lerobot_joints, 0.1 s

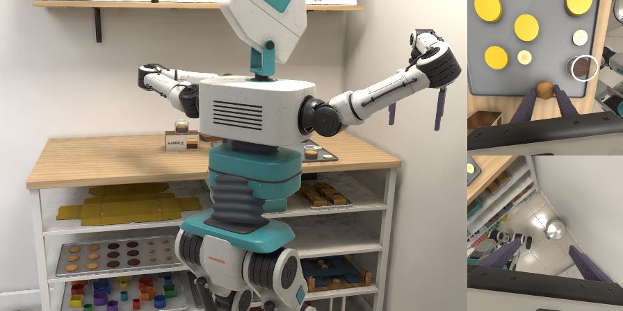R joints 2 119 19 108 125 -98 25, 339 -399 234, 0 0 -100, 0 -100 0, 128. L joints 120 73 -118 126 -82 86 17, 355 311 48, 0 -1 -100, -56 -83 0, 47. Torso joints 316. Base. Camera -1274 -777 560, 81 53 -27, 55 -84 1
{"right_j1.pos": 1.6, "right_j2.pos": 119.5, "right_j3.pos": 18.8, "right_j4.pos": 107.6, "right_j5.pos": 124.5, "right_j6.pos": -98.2, "right_j7.pos": 24.8, "right_grip.pos": 100, "left_j1.pos": 119.6, "left_j2.pos": 72.6, "left_j3.pos": -117.6, "left_j4.pos": 125.7, "left_j5.pos": -82.4, "left_j6.pos": 85.5, "left_j7.pos": 16.9, "left_grip.pos": 37, "t1.pos": 315.5, "forward.pos": 0.0, "left.pos": 0.0, "turn_left.pos": 0.0}

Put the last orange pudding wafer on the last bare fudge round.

{"right_j1.pos": 1.6, "right_j2.pos": 119.4, "right_j3.pos": 18.8, "right_j4.pos": 107.6, "right_j5.pos": 124.5, "right_j6.pos": -98.2, "right_j7.pos": 24.8, "right_grip.pos": 100, "left_j1.pos": 121.2, "left_j2.pos": 69.3, "left_j3.pos": -114.8, "left_j4.pos": 126.6, "left_j5.pos": -78.5, "left_j6.pos": 87.3, "left_j7.pos": 20.7, "left_grip.pos": 33, "t1.pos": 315.5, "forward.pos": -0.1, "left.pos": 0.0, "turn_left.pos": 0.0}
